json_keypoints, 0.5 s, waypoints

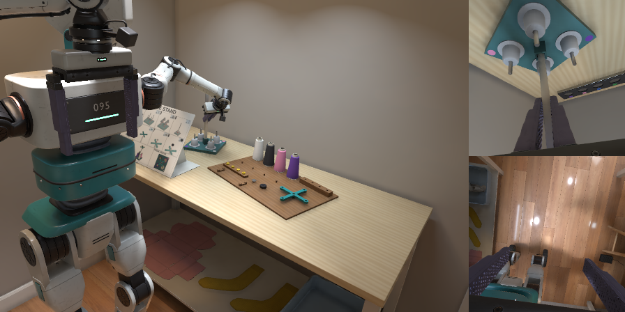R 410 -162 458, 0 0 -100, 0 -100 0, 128. L -195 809 161, -71 29 -64, -38 -92 0, 13. Base. Camera 985 -501 701, -55 74 -39, 78 62 6
{"right": {"points": [409.6, -162.2, 578.2, 409.8, -88.1, 458.3, 409.6, -236.1, 458.1]}, "left": {"points": [-110.4, 773.6, 238.6, -201.6, 793.6, 161.4, -188.9, 824.3, 161.5]}, "base": [0.0, 0.0, 0.000]}

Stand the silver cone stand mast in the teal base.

{"right": {"points": [409.7, -162.5, 577.7, 409.9, -88.4, 457.8, 409.6, -236.4, 457.6]}, "left": {"points": [-110.5, 773.7, 229.3, -199.2, 799.8, 152.2, -191.4, 818.6, 152.2]}}
